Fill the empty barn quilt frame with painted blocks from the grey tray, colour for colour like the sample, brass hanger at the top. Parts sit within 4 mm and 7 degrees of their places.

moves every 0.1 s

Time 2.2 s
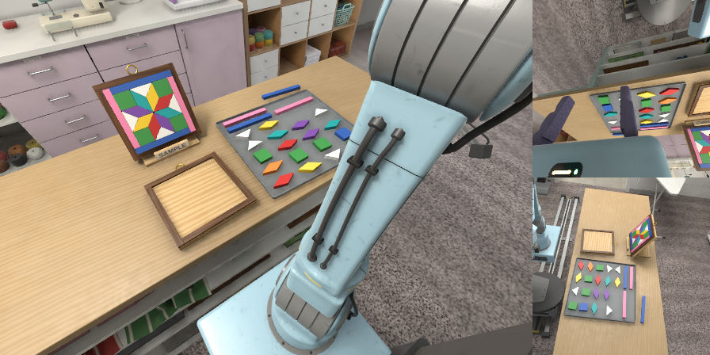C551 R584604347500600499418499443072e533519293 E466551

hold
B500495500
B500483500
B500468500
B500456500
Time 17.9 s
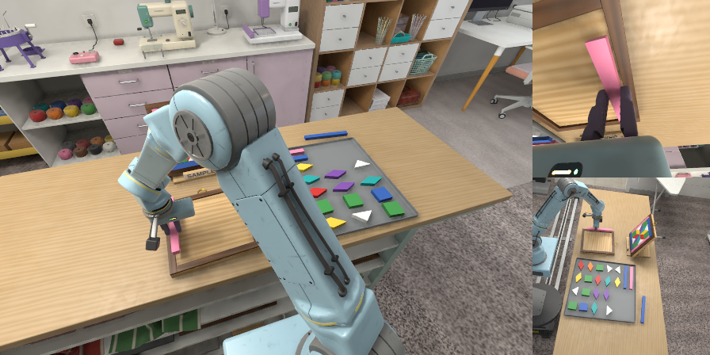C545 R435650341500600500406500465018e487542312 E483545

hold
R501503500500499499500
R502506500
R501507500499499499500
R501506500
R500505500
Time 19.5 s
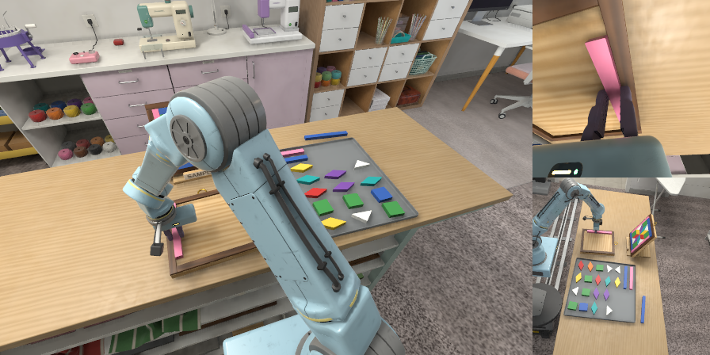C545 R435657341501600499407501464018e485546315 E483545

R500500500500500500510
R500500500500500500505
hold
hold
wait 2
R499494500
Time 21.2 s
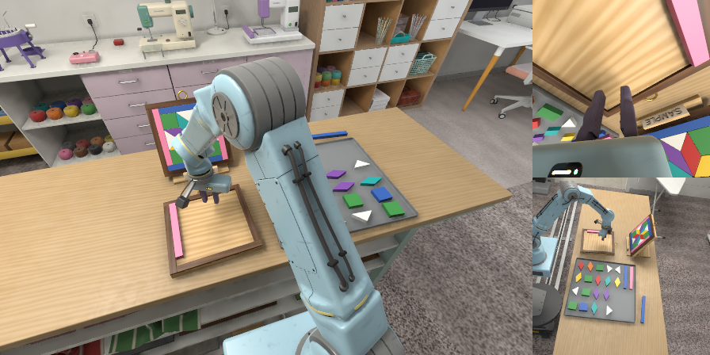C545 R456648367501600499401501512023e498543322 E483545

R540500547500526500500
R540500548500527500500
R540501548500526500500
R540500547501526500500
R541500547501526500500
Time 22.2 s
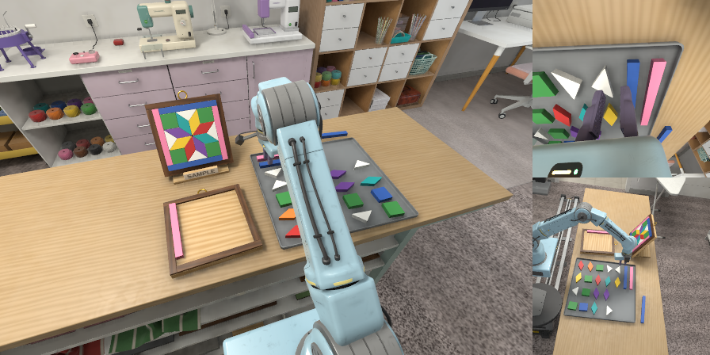C545 R501652421500600498460502592023e510563349 E483545

R522513526501514500500
R513509515501508500500
R506507507500504500500
hold
hold
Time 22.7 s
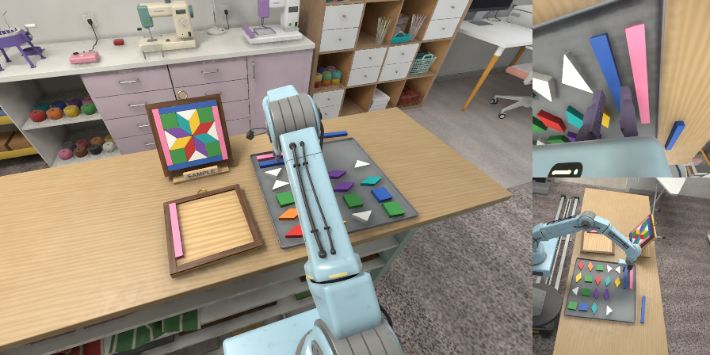C545 R508657429500600498475501597023e512571355 E483545

hold
hold
hold
hold
R499500500
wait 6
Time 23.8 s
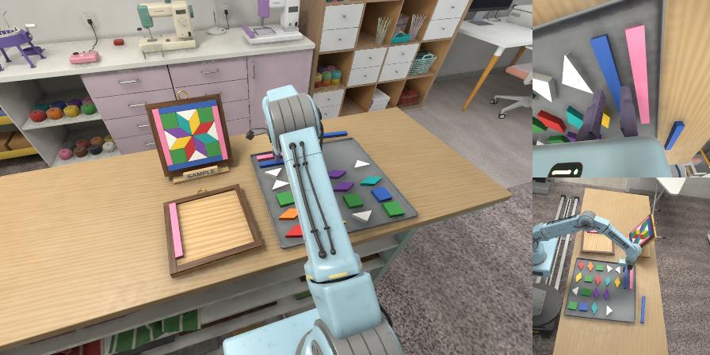C545 R507657429500600499474501597023e512571355 E483545

R501505500
R501510500
R501512500
R500509500501499500500
R500506500
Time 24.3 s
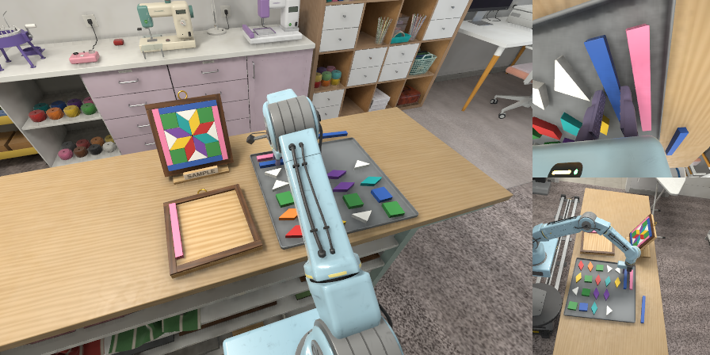C545 R508661429500600499474501596023e512573356 E483545

R500504500500500500500
R500502500
hold
R500500500500500500489
R500500500
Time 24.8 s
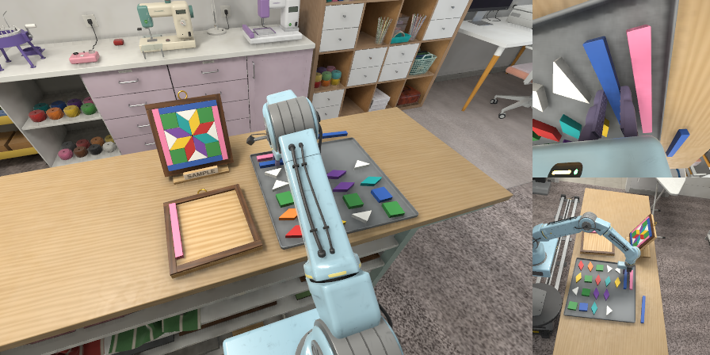C545 R508662429500600499474501597019e512573356 E483545

hold
hold
hold
hold
R500492500500500500490
R500483499
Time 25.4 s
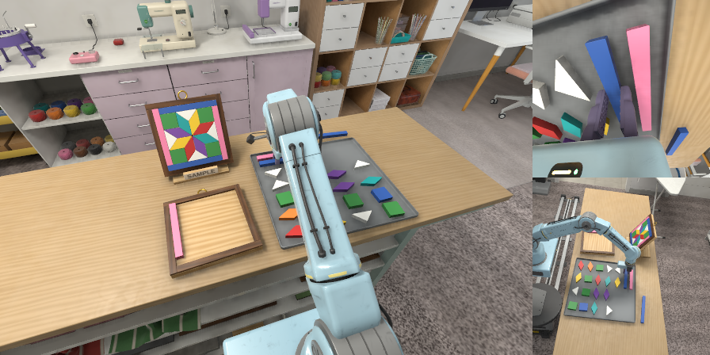C545 R508660429500600499474501597018e512572356 E483545

R497475497
R492472494
R481474486500499500500e494479485
R471480477
R463488470500498500500
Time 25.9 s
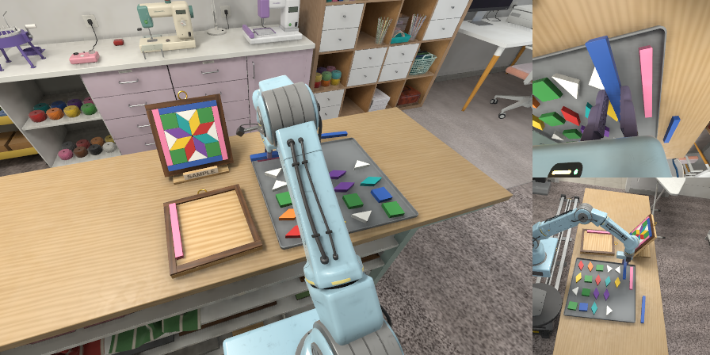C545 R498647421500600500473500596018e509563349 E483545

R456494466
R455498464499498500500
R454499464499498500500
R454500464500498500500
R454501464500498500500
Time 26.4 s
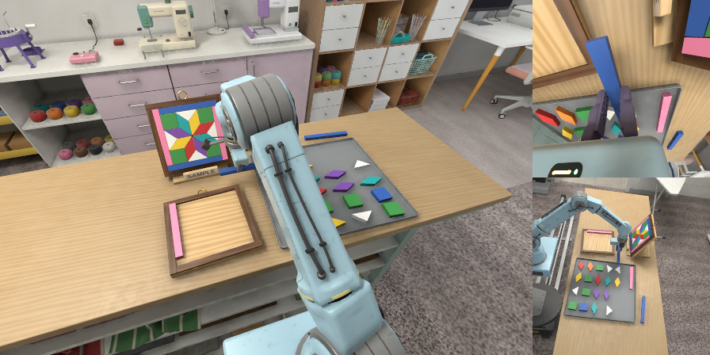C545 R476646403500600499469501595018e497554335 E483545

R454503464500498500500
R454505464500498500500
R455507464500498500500
R457508466500498500500
R466508473499498500500
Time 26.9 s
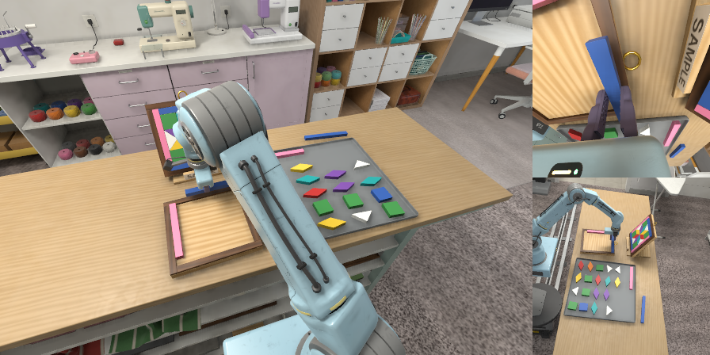C545 R450650382500600500465501594018e484552324 E483545

R474508480
R485507489500499500500
R493505495
hold
hold
hold
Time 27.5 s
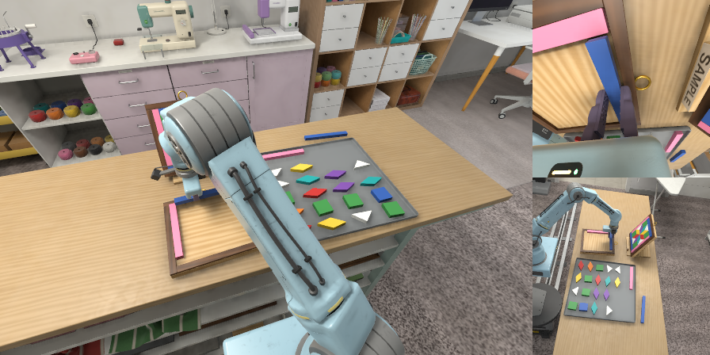C545 R444652378500600499464501593018e480553321 E483545

hold
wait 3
R500502500
R501504500
R501505500
R500505500
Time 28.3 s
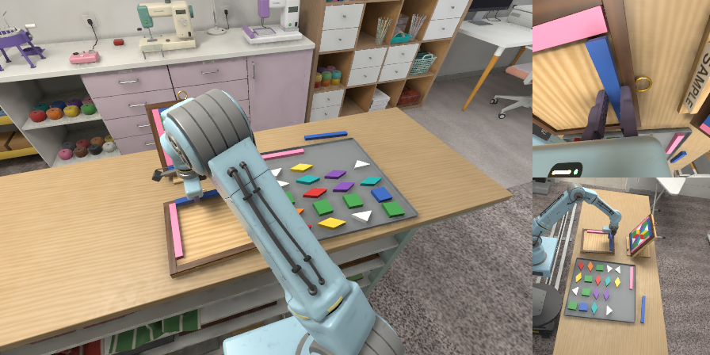C545 R444654378500600499464501593018e480554322 E483545

R499504499
R498504499
R499504499
R500505500
R500505501
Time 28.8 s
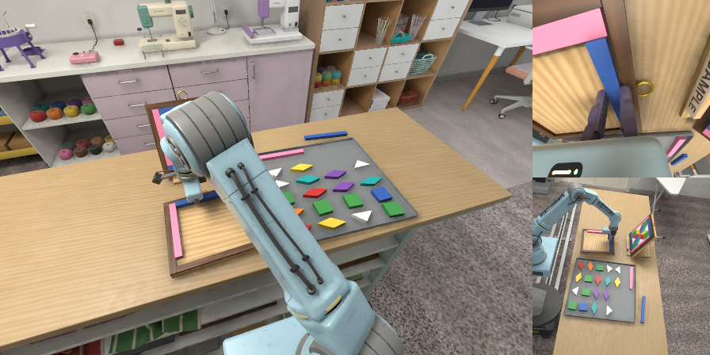C545 R444656377500600499464501593018e479555322 E483545

R501504503
R501502502
R500501501
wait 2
R500500500
hold
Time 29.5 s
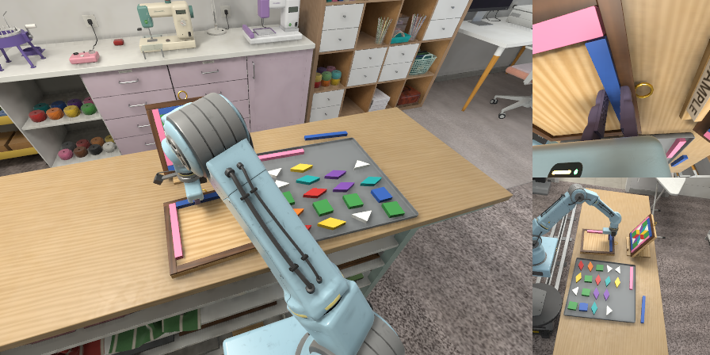C545 R444658378500600499464501593018e479556323 E483545

R500500500500500501510
R500500500500500501505
R500500500500500500500
R500500500
hold
hold
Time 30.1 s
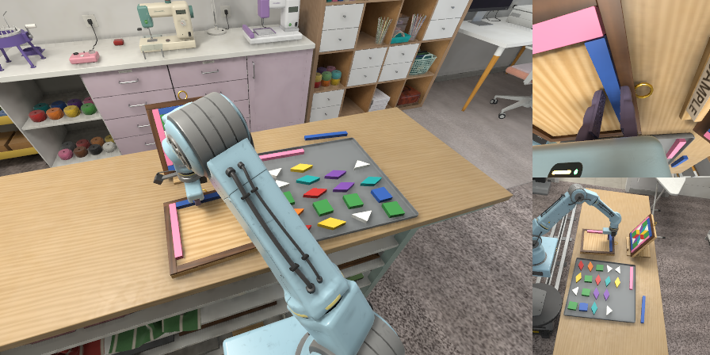C545 R444657378500600499464501593023e479556323 E483545

hold
R500494500
R500488501
R503485502
R508486504
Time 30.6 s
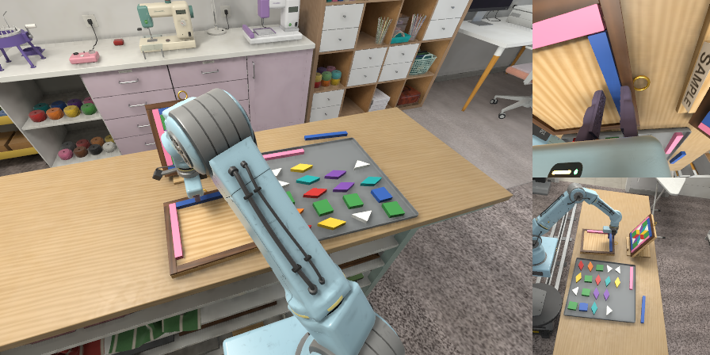C545 R445653379500600499464501593023e480554322 E483545

R520487510500501500500
R531490516
R540494523500502500500
R545497529500502500500
R547499533500502500500e525503522
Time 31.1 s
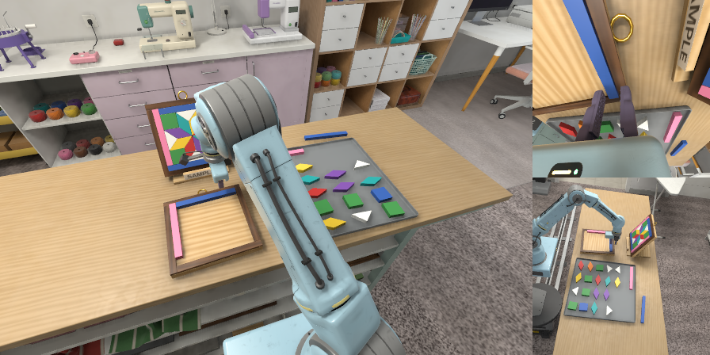C545 R462649389500600499467500594023e490551327 E483545

R546500537500502499500e525507524
R546500541500502500500e523511526
R544501543500502500500e521515527
R543504546500502500500
R542507549500502500500
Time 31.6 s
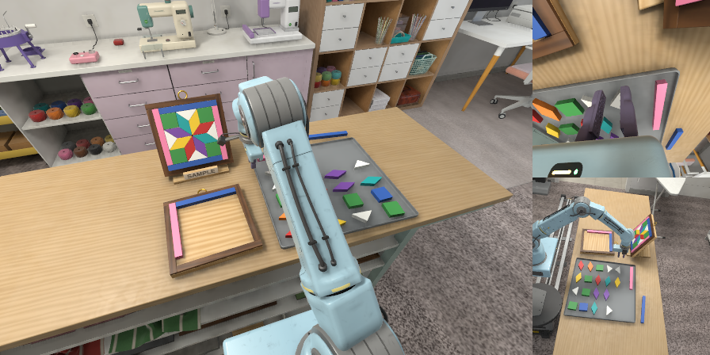C545 R488649414500600499470501596023e502558342 E483545

R540510551500502500500
R537512551
R530512543501501500500
R521511532501502499500
R511509519
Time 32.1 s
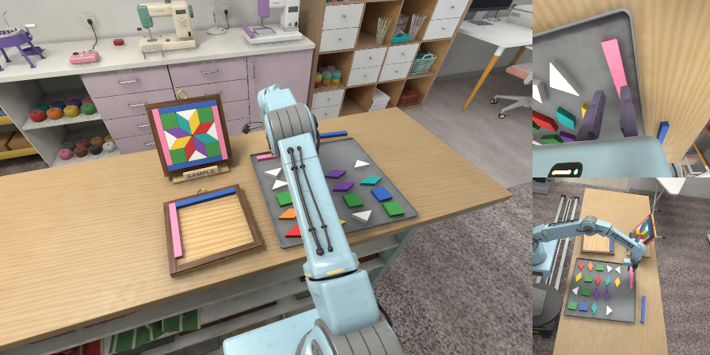C545 R504655437500600499473501596023e512578359 E483545

R505507509
hold
hold
R499500500
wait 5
R500505500
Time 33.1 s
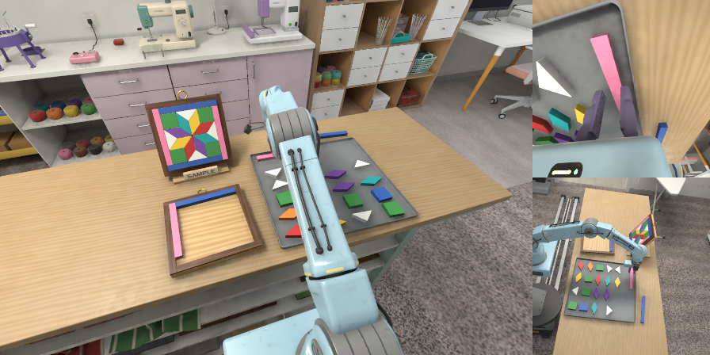C545 R505657438500600499473501596023e513581360 E483545

R500510501
R500512501
R500510500
R500506500
R500503500
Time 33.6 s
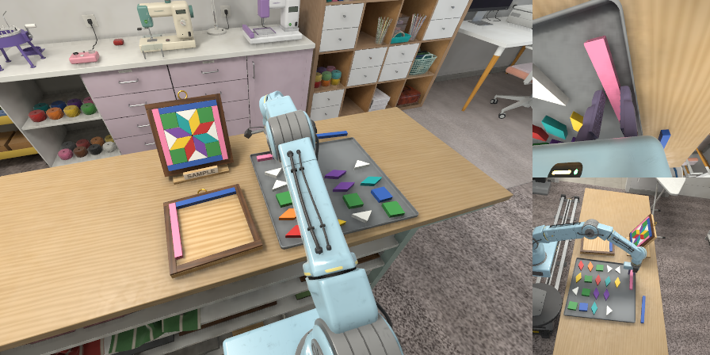C545 R505662438500600499473501596023e512584362 E483545

R500501500
hold
R500500500500500500489
hold
hold
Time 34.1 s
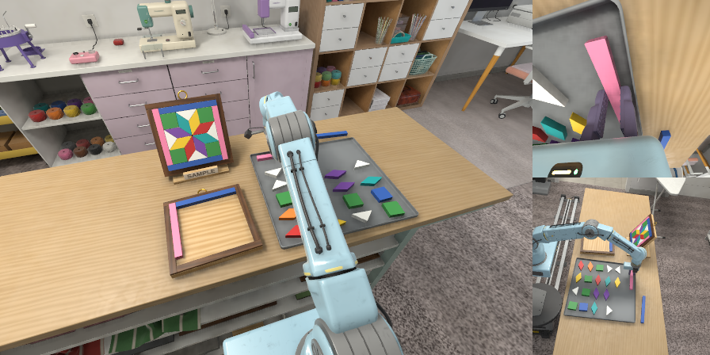C545 R505662438500600499473501596019e512584362 E483545

hold
hold
hold
R500492500500500500490
R500483499
R499475495500497500500
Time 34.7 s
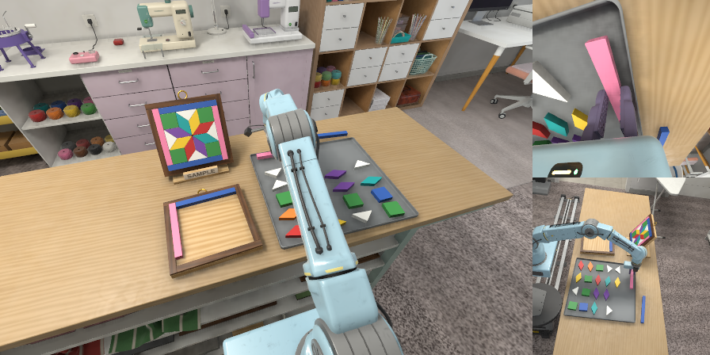C545 R505658438500600499473501596018e512582361 E483545

R497472489500494500500
R493474476500487500500
R489479463500479500500
R486487453500474500500
R485494447500471500500
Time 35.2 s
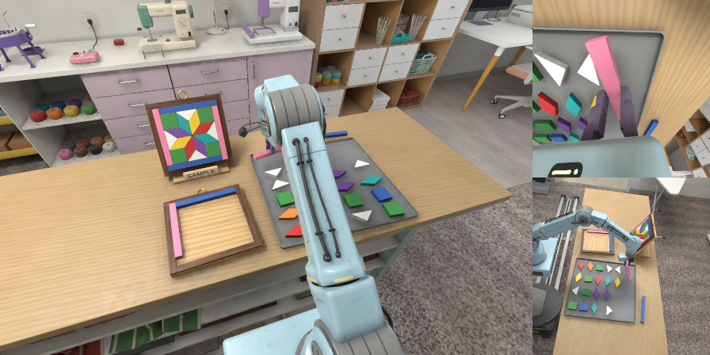C545 R501646423500600500446500584018e512562349 E483545

R483498443500468499500
R483499440500466499500
R482500439499466499500
R483500440499466500500
R482502440500466500500
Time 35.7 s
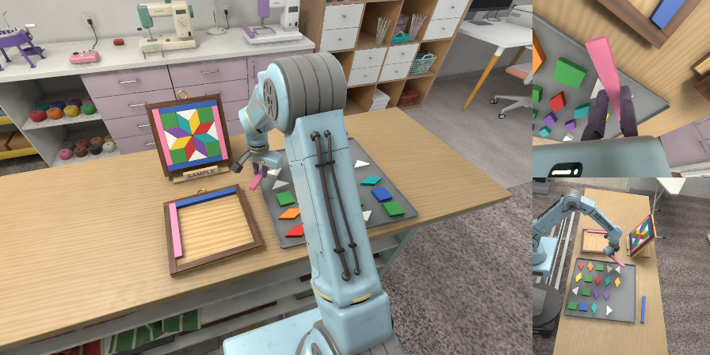C545 R492646391500600500407500536018e513543330 E483545

R482505438500466500500
R482507440500467499500
R484508443500468499500
R486508452499473500500
R489508464499480500500
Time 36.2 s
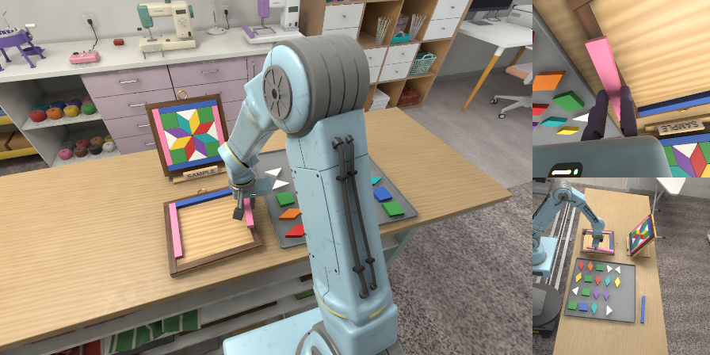C545 R483649359500600500403500476018e513534317 E483545

R494507479500488500500
R497505489500494500500
R499502497
hold
hold
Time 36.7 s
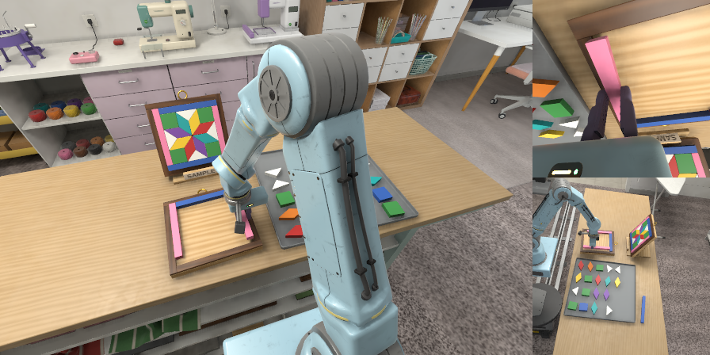C545 R481651353500600500406500465018e512534316 E483545

hold
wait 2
R500502499
R499504498499499500500
R499505499e501503506
R500505500e500503506
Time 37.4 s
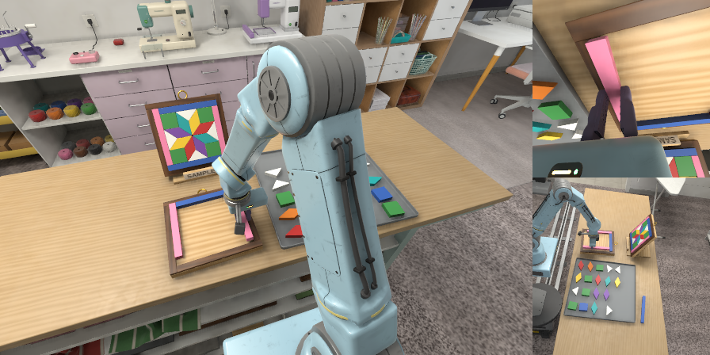C545 R481653353500600499407500464018e512534317 E483545

R500505501e498502505
R499505502e498503504
R499504502e498503503
R500504500e498502502
R501504499e499501502
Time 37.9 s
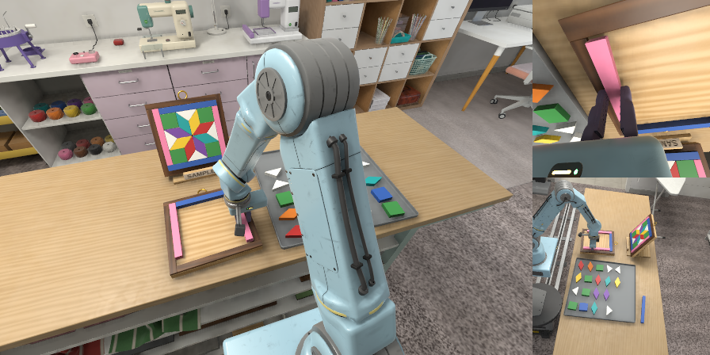C545 R481655353500600499407500464018e511536319 E483545

R502504499e499501503
R502503500e500501502
Re500501501
hold
hold
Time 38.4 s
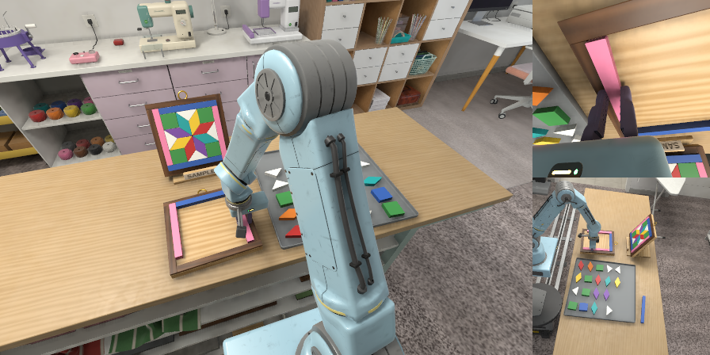C545 R482657353500600499407500464018e511536320 E483545

R500500500500500500510
R500500500500500500505
hold
hold
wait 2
R500500500
